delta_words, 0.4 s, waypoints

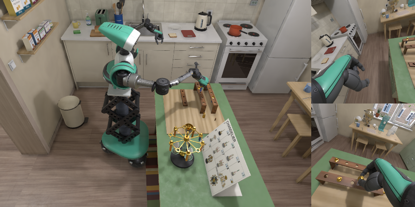R 441 1058 1400, 4 94 34, 99 1 -13, 1, tips 15 36 124, 16 59 125, 7 45 62, -10 43 56, -22 41 51. L 72 898 1839, 14 97 -22, -85 0 -53, 16, tips 15 -25 124, 15 -69 126, 6 -43 74, -10 -40 66, -22 -39 59. Base. Camera 1278, 3 68 73, 100 -4 0

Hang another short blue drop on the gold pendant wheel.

R left 2 up 4 near 8 cw 1 close 1t501511497i502490496m500500500r500501500l500500500 L right 0 open 1t500501500i499500500m500500500r500500500l500500500 B500500500
